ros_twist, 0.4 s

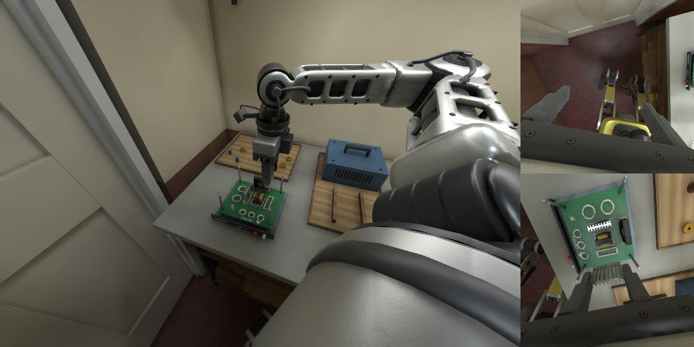R 334 -303 150, 0 0 -100, 45 -89 0, 45. L 282 192 366, 0 0 -100, 0 -100 0, 110. Base. Head -42 42. Camera 102 -57 449, 55 -50 -67, -67 -74 0

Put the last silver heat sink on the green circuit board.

right_twist: {linear: {x: -0.002, y: 0.002, z: -0.012}, angular: {x: 0.00, y: 0.00, z: 0.01}}
right_gripper: {position: 0.041}
left_twist: {linear: {x: 0.000, y: 0.000, z: 0.000}, angular: {x: 0.00, y: 0.00, z: 0.00}}
left_gripper: {position: 0.110}
cmd_vel: {linear: {x: 0.000, y: 0.000}, angular: {z: 0.000}}
head: {pan: 0.00, tilt: 0.00}
